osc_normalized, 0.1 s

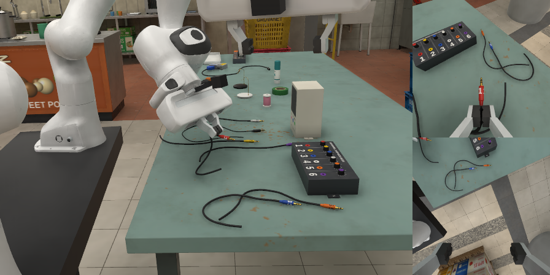R 527 -384 336, 11 9 -99, 87 -49 5, 80. L 464 -52 105, 54 -48 -69, -66 -75 0, 3. Camera 405 -872 407, 4 93 -36, 100 -6 -4

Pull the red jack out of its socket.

[0.000, 0.001, 0.000, 0.000, 0.000, 0.000, -1.00, 0.033, -0.033, -0.134, 0.000, 0.000, 0.000, 0.99]
